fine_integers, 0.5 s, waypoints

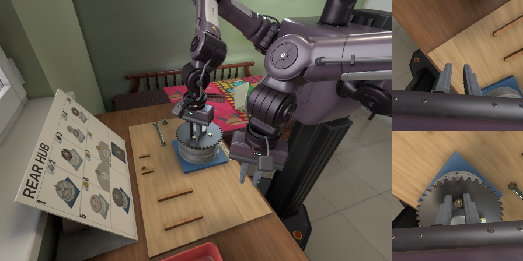R 456 -20 130, 0 0 -100, 71 -71 0, 18. L 399 217 168, 0 0 -100, 80 -60 0, 19. Base. Camera 633 459 552, -28 -74 -61, -94 34 2
45564,-1969,12961,-28982,-12046,5,1819,39881,21713,16789,28114,14000,-32,1884,0,0,0

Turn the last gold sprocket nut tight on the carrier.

45176,-1870,12950,-19849,-24346,67,619,39829,21703,16801,28055,14150,-47,1884,15,3,2
